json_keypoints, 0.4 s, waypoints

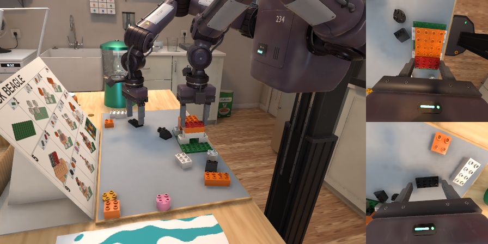R 540 -172 37, 0 0 -100, 40 -92 0, 76. L 369 7 85, 0 0 -100, -100 0 0, 63. Base. Camera 614 698 410, -26 -87 -41, -96 27 5
{"right": {"points": [539.9, -172.1, 157.3, 520.7, -128.1, 37.2, 559.0, -216.7, 37.4]}, "left": {"points": [369.3, 7.3, 205.1, 328.0, 7.6, 85.0, 410.8, 7.3, 85.1]}, "base": [0.0, 0.0, 0.000]}

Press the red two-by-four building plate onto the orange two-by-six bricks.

{"right": {"points": [538.9, -173.3, 142.1, 527.9, -147.0, 22.2, 550.7, -198.7, 22.0]}, "left": {"points": [369.3, 7.2, 205.5, 321.5, 7.5, 85.5, 417.3, 7.3, 85.6]}, "base": [0.1, -0.1, 0.000]}
